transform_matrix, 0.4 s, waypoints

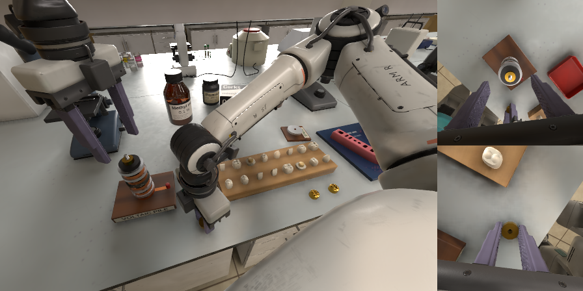R 315 -112 15, 0 0 -100, -100 -7 0, 31. L 473 -7 218, 0 0 -100, 67 -74 0, 78. Base. Head -32 43. Camera 140 -44 451, 62 -39 -68, -53 -85 0
right matrix: 0.071 -0.997 0.002 0.315 -0.997 -0.071 0.002 -0.112 -0.002 -0.003 -1.000 0.015; gripper: 0.031
left matrix: 0.743 0.669 0.002 0.473 0.669 -0.743 -0.001 -0.007 0.001 0.002 -1.000 0.218; gripper: 0.078
base: 0.000 0.000 0.000
head: -0.560 0.749

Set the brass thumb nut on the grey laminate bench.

right matrix: 0.072 -0.997 -0.001 0.315 -0.997 -0.072 0.002 -0.112 -0.002 0.001 -1.000 0.014; gripper: 0.056
left matrix: 0.743 0.669 0.002 0.474 0.669 -0.743 0.000 -0.007 0.001 0.002 -1.000 0.154
